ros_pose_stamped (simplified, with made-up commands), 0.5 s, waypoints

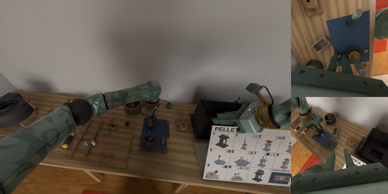R 412 -245 349, 46 45 -76, 70 -71 0, 27. L 497 19 194, 0 0 -100, -90 43 0, 15. Base. Camera 122 8 699, 74 8 -67, 11 -99 0
right_pose: {position: {x: 0.4121, y: -0.2451, z: 0.3487}, orientation: {x: -0.869, y: -0.354, z: -0.320, w: 0.131}}
right_gripper: {position: 0.0273}
left_pose: {position: {x: 0.4973, y: 0.0192, z: 0.1940}, orientation: {x: 0.535, y: -0.845, z: 0.001, w: 0.001}}
left_gripper: {position: 0.0147}
base: {forward: 0.0000, left: 0.0000, turn_left: 0.000}

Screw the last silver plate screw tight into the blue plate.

right_pose: {position: {x: 0.4131, y: -0.2447, z: 0.3486}, orientation: {x: -0.869, y: -0.354, z: -0.320, w: 0.131}}
left_pose: {position: {x: 0.4974, y: 0.0208, z: 0.1896}, orientation: {x: 0.535, y: -0.845, z: -0.003, w: -0.001}}
left_gripper: {position: 0.0000}
